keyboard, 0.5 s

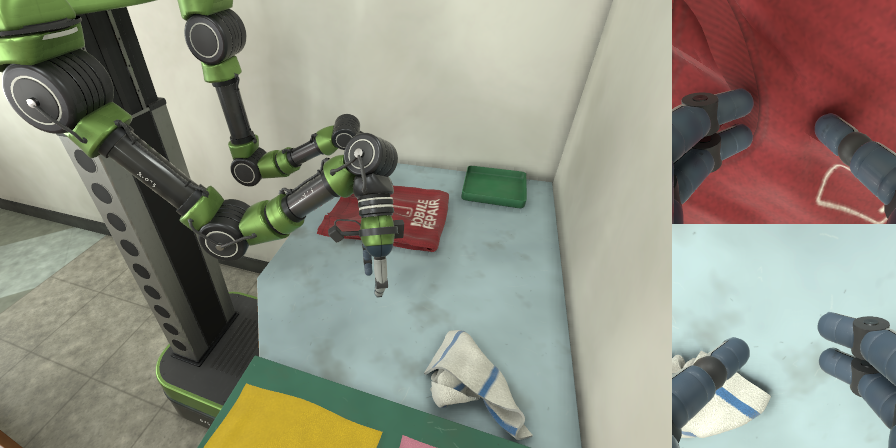R 47 525 518, 0 100 0, -7 0 100, 40, tips 0 -29 146, 12 28 147, -12 28 146. L 73 642 986, 0 100 0, 99 0 14, 36, tips 0 27 145, 12 -26 147, -12 -26 147. Base. Camera 676, -4 60 80, 100 6 0

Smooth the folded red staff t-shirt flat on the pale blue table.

R> d3 r1 s21 e3 l1 L> f4 x1
